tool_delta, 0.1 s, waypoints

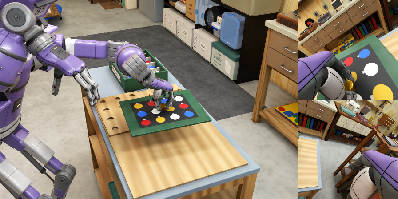R -201 418 700, 0 100 0, 96 0 -29, 96, tips 15 -12 123, 21 106 124, 4 106 125, -13 107 122. L 40 684 1038, 1 100 0, -89 1 -45, 17, tips 15 -28 124, 23 -61 125, 5 -60 125, -10 -42 56. Base. Camera 825, -1 53 85, 100 2 0

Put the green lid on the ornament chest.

R500499499500500500500 L446488499499500518486t502480494i498510496m500509496r500500500 B500500500
